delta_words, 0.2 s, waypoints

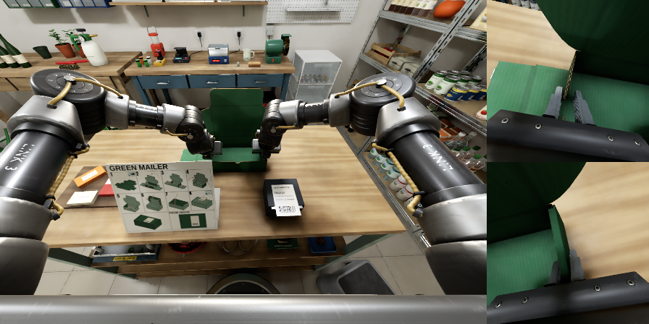R 91 536 526, 0 90 45, 100 0 1, 10. L -139 521 526, 2 80 59, 100 0 -4, 22. Base. Head 0 49. Camera 1421, 0 75 66, 100 0 0

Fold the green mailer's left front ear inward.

R down 19 away 3 tipaway 3 close 2 L left 1 up 35 near 19 tipnear 2 close 22 B500500500 E500500
